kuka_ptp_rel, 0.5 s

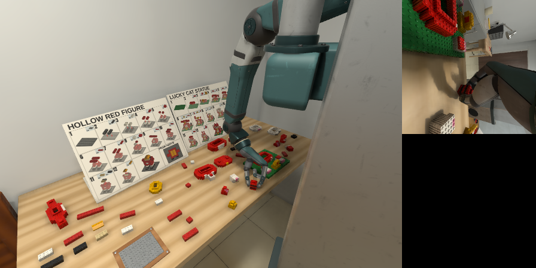R joints -64 95 75 59 131, 166 256 20, -56 -11 -82, 19 -98 0, 10, tips 15 29 125, 16 64 126, 6 44 69. Torso joints 978. Base. Camera -405 129 533, 75 47 -47, 52 -85 -3

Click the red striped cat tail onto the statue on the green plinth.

PTP_REL {A1 3.21, A2 -8.06, A3 10.41, A4 -7.08, A5 -8.78}
GRIP(0.0)
SET_thumb({thumb_x 1.6, thumb_y 7.6, thumb_z -2.1})
SET_index({index_x 0.4, index_y -6.7, index_z -2.0})
SET_middle({middle_x 0.1, middle_y 0.1, middle_z -4.4})
